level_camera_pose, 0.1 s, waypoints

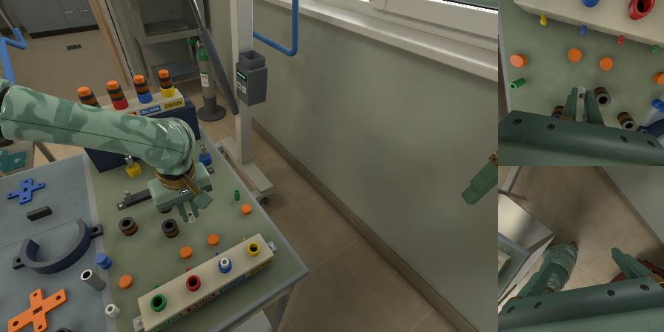R 397 287 220, 0 100 0, 100 0 -9, 110. L -134 461 308, 0 100 0, -87 0 -50, 14. Base. Head 5 45. Camera 1366, 0 71 71, 100 0 0
R599572305500600500600500491110 L466615327500600500413500450014 B500500500 E500500

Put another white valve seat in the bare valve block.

L480603319499600499406499465007 E497501
